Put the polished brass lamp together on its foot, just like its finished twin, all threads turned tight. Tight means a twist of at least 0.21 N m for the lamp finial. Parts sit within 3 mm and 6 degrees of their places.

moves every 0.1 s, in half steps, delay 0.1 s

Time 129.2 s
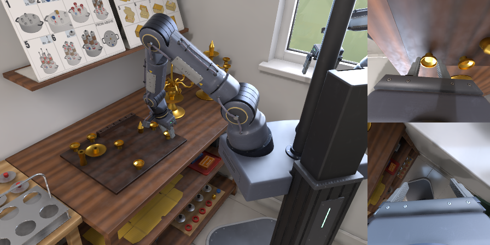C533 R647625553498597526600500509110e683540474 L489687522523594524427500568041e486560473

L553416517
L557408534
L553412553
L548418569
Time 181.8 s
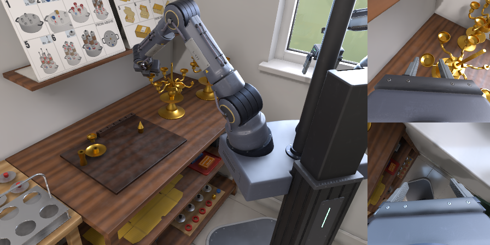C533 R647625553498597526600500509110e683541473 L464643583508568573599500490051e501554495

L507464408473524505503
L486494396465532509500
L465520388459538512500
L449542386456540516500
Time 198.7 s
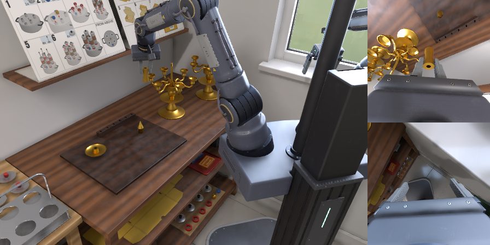C533 R647625553498597526600500509110e683540474 L465625555490594533404499473026e513540477

L568452587502498500500
L568458585
L566466583
L563476578
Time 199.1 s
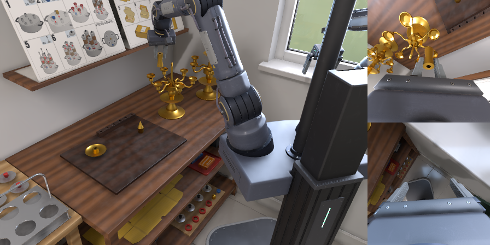C533 R647625554498597526600500509110e683541474 L478617571490594533404499472026e516540483

L546490559500498500500
L531498537
L515502515
hold
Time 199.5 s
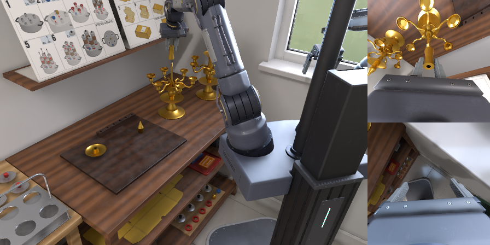C533 R647625554498597526600500509110e683541473 L488615585490594532404499471026e519543493

L500498496
hold
hold
hold
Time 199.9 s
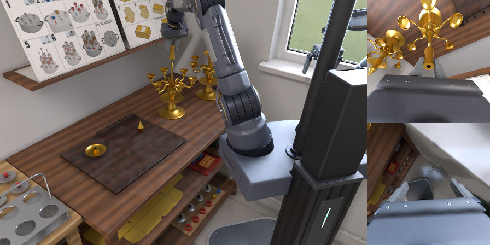C533 R647625553498597526600500509110e683541473 L488615585490594533404500471026e519543493

L498498496
hold
hold
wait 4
L500510498
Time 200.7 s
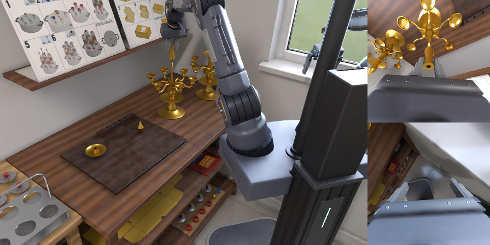C533 R647625554498597526600500509110e683541473 L488615585490594533404500471026e519543493

L500522500500500498500
L500528500
L500528498
L500526496
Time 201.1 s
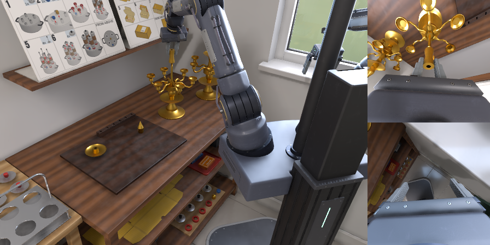C533 R647625554498597526600500509110e683541473 L488621585491594533404500471026e518544494

L502526496
L502530498
L500532498
L500550498
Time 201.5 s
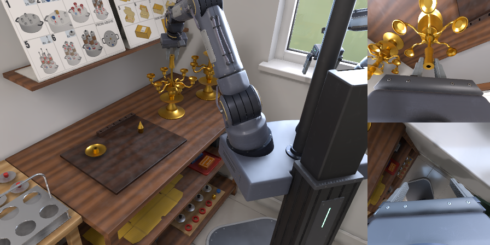C533 R647625554498597526600500509110e683541473 L488627585490594533404500471026e517544496

L500564498
L500564498
L500550498
L500534498
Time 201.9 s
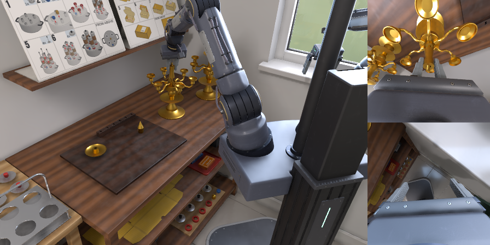C533 R647625554498597526600500509110e683541473 L488640585491594533404500471026e516547500

L500522498
L500512498
hold
hold
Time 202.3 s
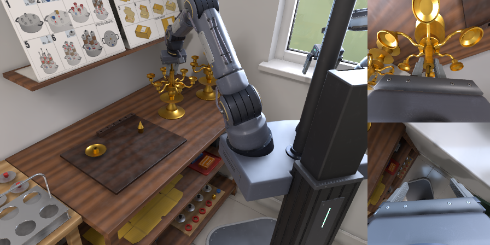C533 R647625553498597526600500509110e683541473 L488644585490594533404500471026e515549502

L500500498500500500511
hold
hold
hold
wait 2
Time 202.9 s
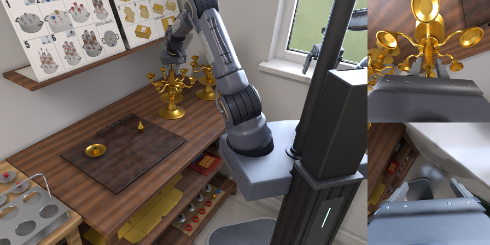C533 R647625554498597526600500509110e683541473 L488645585491594533404500471037e515549502

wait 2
L503482492
L505466486
L510458477
L511458467
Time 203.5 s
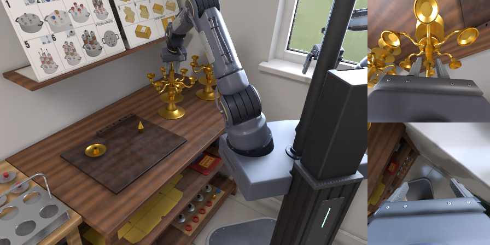C533 R647625554498597526600500509110e683541473 L489640583491594533404500471037e516547500

L511470445
L504490422500500502500
L483512408500498502500
L460526400
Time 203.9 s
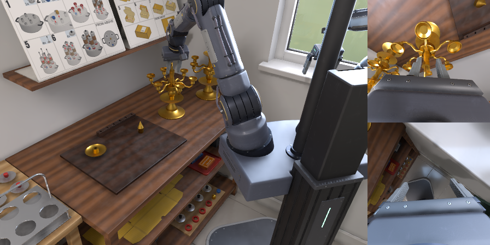C533 R647625553498597526600500509110e683541473 L489637568489594533404499471037e517540485

L441538400500496498500
L433544407
L428546417500498500500
L424548418
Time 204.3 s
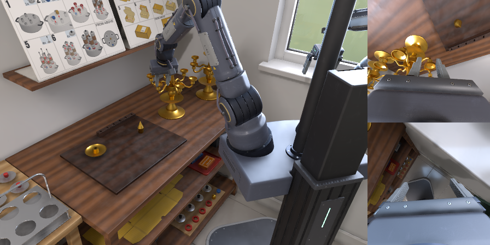C533 R647625553498597526600500509110e683541474 L475646548490594533405500469037e512541477

L421550422500496500500
L419552426500496500500
L417552428
L416552430500498502500
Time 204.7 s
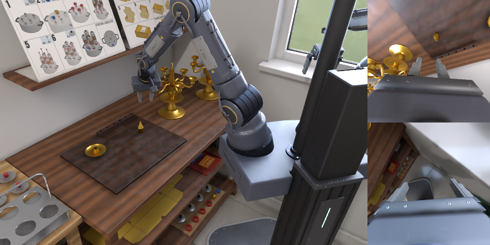C533 R647625553498597526600500509110e683541474 L460656534489594533406501467037e506544475

L420552430500496502500
L417554428
L417554428500496500500
L417554428
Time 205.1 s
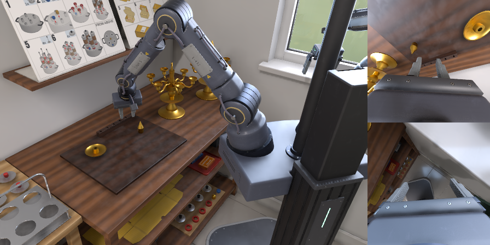C533 R647625553498597526600500509110e683541474 L439669517488594532407500464037e491555472

L420552430500498500500
L421552428500496500500
L426550431
L432546435500498502500
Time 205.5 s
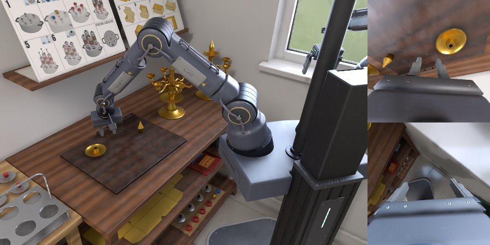C533 R647625553498597526600500509110e683541474 L424679504488594532407501463037e482564468

L451534449500498502500
L469520467
L487508485
hold
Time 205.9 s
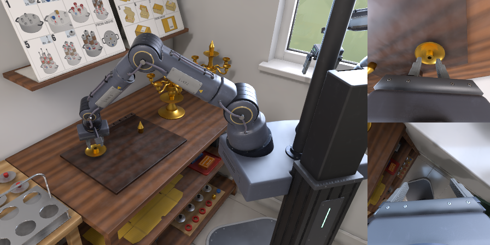C533 R647625553498597526600500509110e683541474 L414686494487594532408500462037e475574463

hold
hold
L502498498
hold
L504498500
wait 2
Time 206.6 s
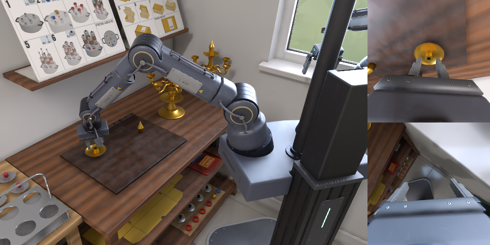C533 R647625553498597526600500509110e683541474 L414686494487594532408500462037e475575463

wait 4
L500506500500498500500
L500516502
L500520504
L498518504
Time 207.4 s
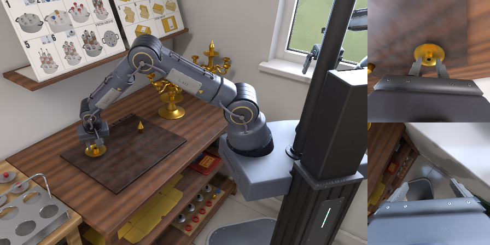C533 R647625553498597526600500509110e683541474 L414689495487594532408500461037e474577463

L500510502
hold
L502496500
L502496500500500500463
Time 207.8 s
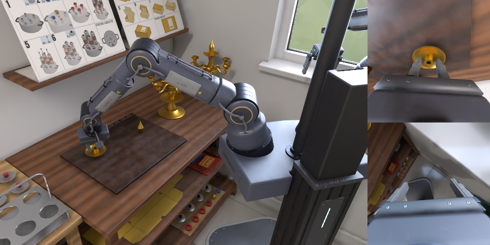C533 R647625553498597526600500509110e683541474 L414691495487594532408500461037e473578464

hold
hold
hold
hold
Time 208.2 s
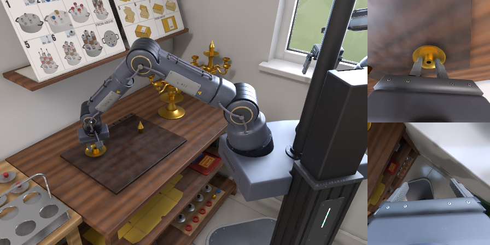C533 R647625553498597526600500509110e683541474 L414691495487594532408500461026e473578464

hold
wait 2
L502488500
L506476505
L518466520
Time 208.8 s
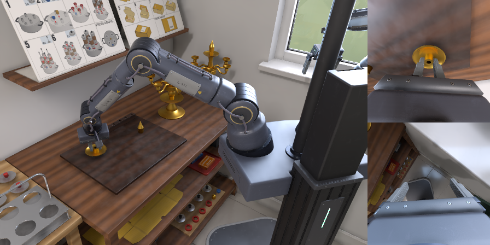C533 R647625553498597526600500509110e683541474 L414690495487594532408500461023e473578464

L535460538
L549448557500502500500
L558438568500504500500
L563432574
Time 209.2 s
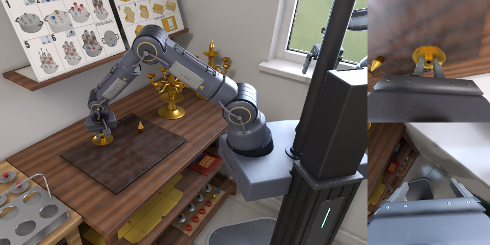C533 R647625553498597526600500509110e683541474 L422681505487594532408500462023e478570467

L565430575500504500500
L563432573
L563432574
L563430574502502500500
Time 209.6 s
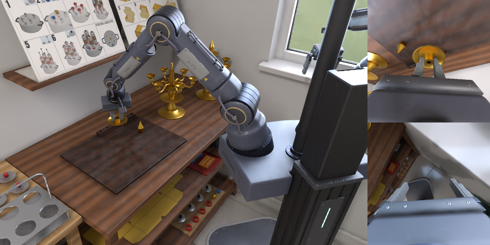C533 R647625553498597526600500509110e683541474 L437665523488594532407500464023e492555475

L563430574502504500500
L563432573
L563432573500504500500
L563430573
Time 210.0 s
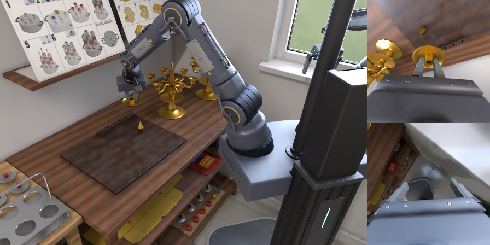C533 R647625553498597526600500509110e683541474 L450651539488594533406500466023e502547478

L563432574500502500500
L563434574502502500500
L561434572502504500500
L563436573
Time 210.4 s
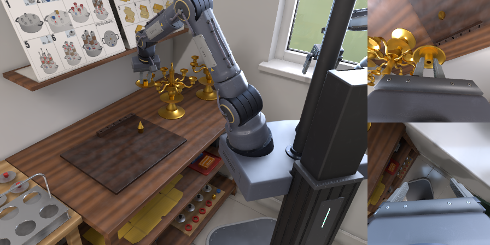C533 R647625554498597526600500509110e683541474 L464637555489594533405500468023e509543480

L565438577
L567442579500504500500
L567446579
L565456575502504498500
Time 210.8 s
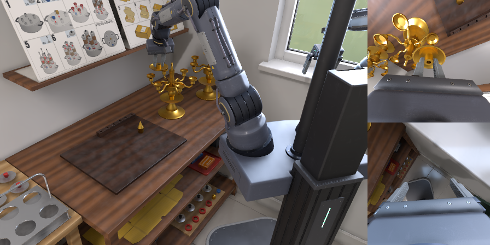C533 R647625554498597526600500509110e683541474 L478625572489594533405500470023e514542486

L563464573
L547482553502502500500
L529496531
L513500513
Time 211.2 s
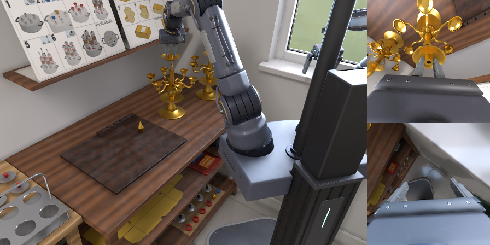C533 R647625554498597526600500509110e683541473 L487621584490594534404500471023e516543492

hold
L500498498
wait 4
L498498498
hold
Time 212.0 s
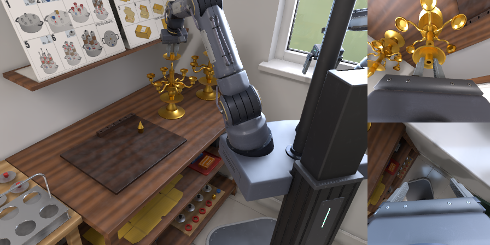C533 R647625554498597526600500509110e683541473 L488621585490593534404501471023e517543493

hold
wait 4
L502508496498500500500
L502520496
L500526496498500500500
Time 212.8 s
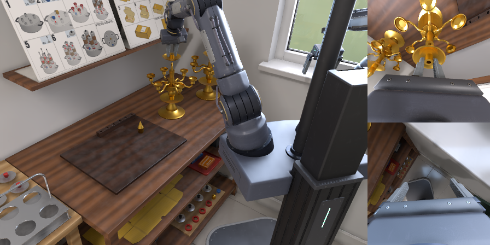C533 R647625553498597526600500509110e683541473 L488623585491594533404501471023e517544494

L500524496
L502526498
L502526498
L500524498
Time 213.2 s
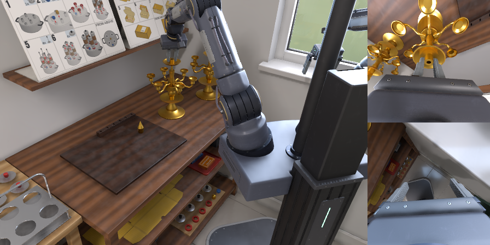C533 R647625554498597526600500509110e683541473 L488628585491594533404500471023e516545496

L500522498
L500522498
L500518496
L500508496
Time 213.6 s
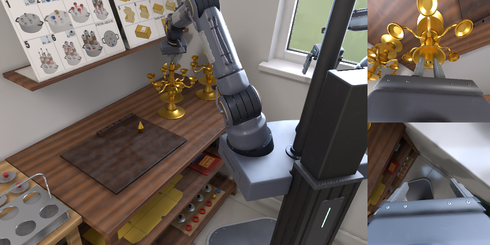C533 R647625554498597526600500509110e683541473 L488634585491594533404500471023e515546498

hold
hold
L500498498500500500511
hold
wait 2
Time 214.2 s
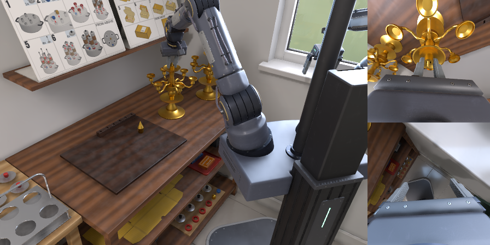C533 R647625553498597526600500509110e683541473 L488635585491594533404501471025e515546498

hold
hold
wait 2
L503484492
L503466486
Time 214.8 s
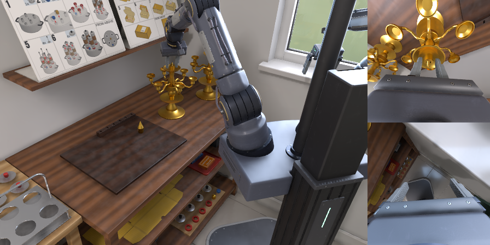C533 R647625554498597526600500509110e683541473 L488634585491594533404501471034e515546497

L502454478498496500500
L497454474496488500500
L480470462494472499500
L463490446492454497507
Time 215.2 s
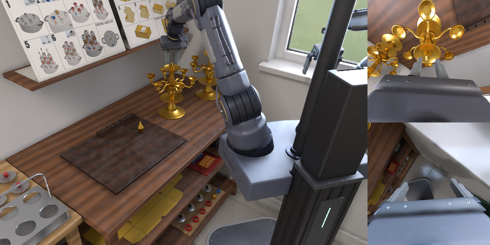C533 R647625553498597526600500509110e683541473 L487626579488595529408500461034e517543492

L453510429489440493500
L444522418487428491500
L442532414487424489500
L444540412489422487500
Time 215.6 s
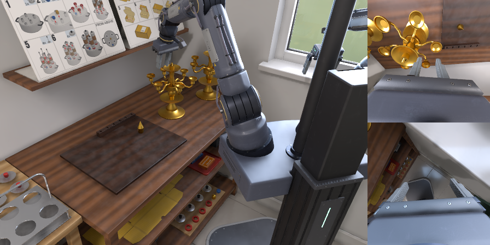C533 R647625554498597526600500509110e683541474 L477629565483597516432500427041e518542491

L444548414491422485500e491508513
L448556419495426485500e484514519
L451572423497430486500
L456586431499438486500
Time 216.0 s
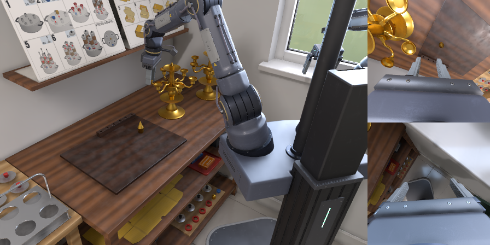C533 R647625554498597526600500509110e683540474 L465641547489599502483500402041e516544493

L461600442499446488500
L470608453501456490500
L477610464501468494500
L484602474500478496500
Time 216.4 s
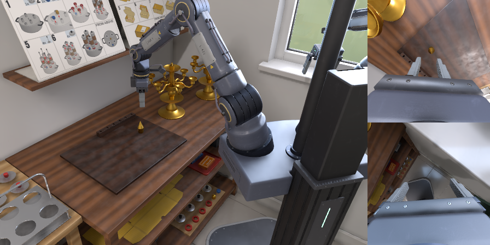C533 R647625554498597526600500509110e683540474 L457666535498600499523499403041e505555502

L491576485502486498500
L495550489502492498500
L500520496
hold
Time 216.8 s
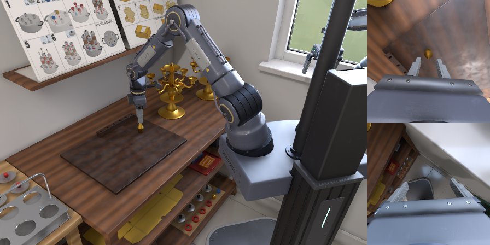C533 R647625553498597526600500509110e683540473 L455678533500600500530500404041e500561505

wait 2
L500498498
hold
L500504498
L500512500
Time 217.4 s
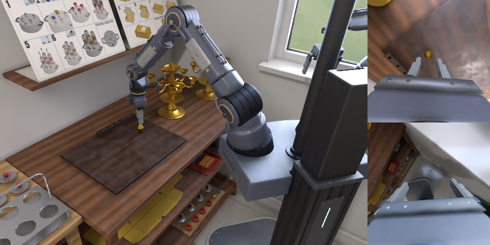C533 R647625553498597526600500509110e683540474 L455678533500600500529500404041e500561505

L500528500
L500544498
L500550498
L500548498
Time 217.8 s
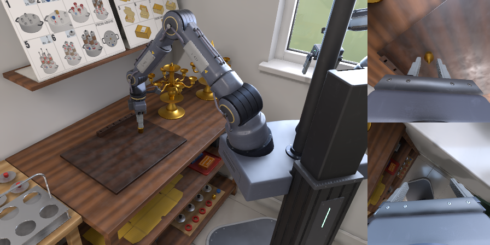C533 R647625554498597526600500509110e683540474 L455687533500600500529500404041e497567508

L500538498
L500528498
L502516500
hold
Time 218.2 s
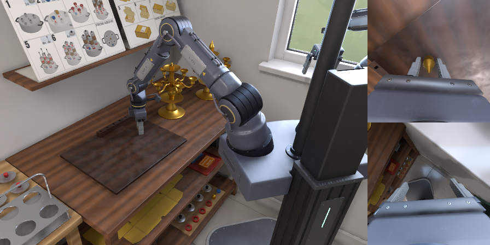C533 R647625553498597526600500509110e683540473 L455694533500600500529500404041e495572510

hold
L500498498500500500460
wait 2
L502498498
hold
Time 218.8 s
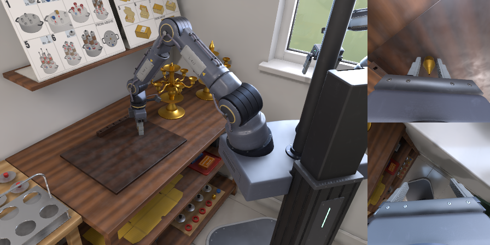C533 R647625553498597526600500509110e683540473 L455694533500600500529500404035e495572510

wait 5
L502498500
hold
hold
hold
L502482500502498500500
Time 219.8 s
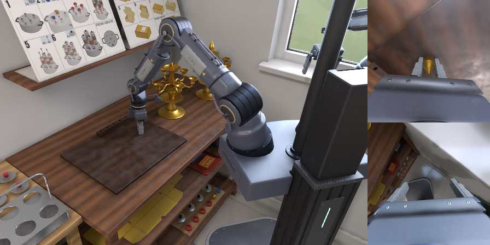C533 R647625553498597526600500509110e683540473 L455694533500600500529500404028e495572510

L504460500
L507428507500494500500
L513402515500488500500
L518388522500480500500
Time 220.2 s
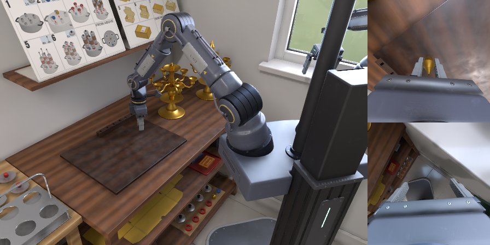C533 R647625553498597526600500509110e683540473 L456683535500600500533500405028e500563507

L521386528498476500500
L527388537498470500500
L530390543500464500500
L533396549500460500500
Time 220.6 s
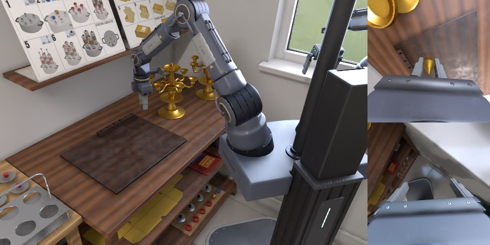C533 R647625553498597526600500509110e683540474 L460662541500600500548500412028e509554505

L539400556500456500500
L542408562500452500500
L546412567500446500500
L549416571500442500500
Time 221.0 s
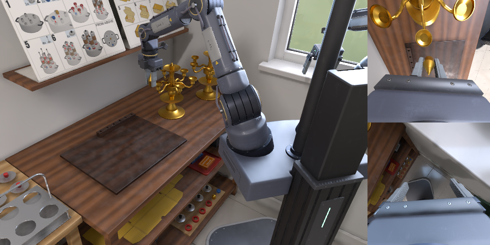C533 R647625554498597526600500509110e683540474 L468641553500600500574500432028e520548504

L553420576500440500500
L555430578500438500500
L556442580500434500500
L549468571500440500500
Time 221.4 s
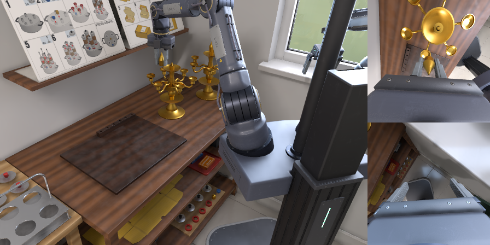C533 R647625554498597526600500509110e683541473 L481623571500600499597500476028e530550513

L542492562502448498500
L528514541502466498500
L516522524500480500500
L507514509500490500500
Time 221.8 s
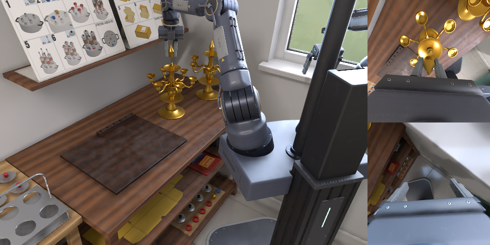C533 R647625554498597526600500509110e683541473 L489622583501600500600499509028e534555520

L502504500
hold
hold
hold
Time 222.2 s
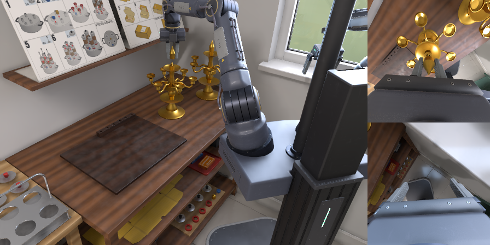C533 R647625554498597526600500509110e683541473 L489624584501600500599499512028e534556521

hold
L498498496
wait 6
L500508498
L498518496502500502500
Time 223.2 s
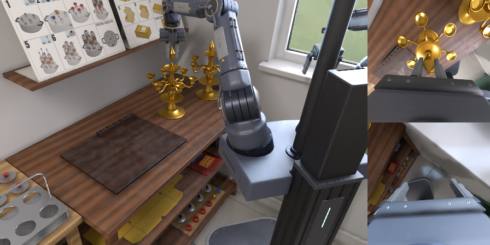C533 R647625554498597526600500509110e683541473 L489624584501600500599499512028e534556521

L498524496
L500522496
L500522498
L500518498
